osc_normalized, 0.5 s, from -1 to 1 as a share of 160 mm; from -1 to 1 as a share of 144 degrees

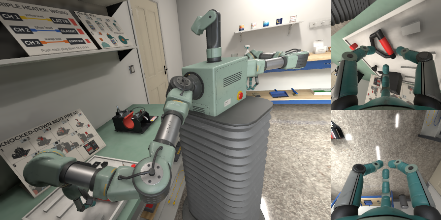R 103 -586 979, 0 0 -100, 100 -6 0, 14, tips 0 -15 147, 13 8 146, -13 7 146. L 109 624 916, 25 -34 -91, -53 74 -42, 54, tips 0 35 146, 31 -18 147, -30 -17 147. Base. Camera -417 635 1372, 75 -54 -38, -63 -76 -15

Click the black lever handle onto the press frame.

[0.000, 0.000, 0.000, 0.000, 0.000, 0.000, 0.80, 0.000, 0.000, 0.000, 0.000, 0.000, 0.000, 0.000, 0.000, 0.000, 0.054, -0.052, -0.153, -0.001, 0.000, -0.002, 0.24, 0.000, 0.000, 0.000, 0.000, 0.000, 0.000, 0.000, 0.000, 0.000, 0.000, 0.000, 0.000]
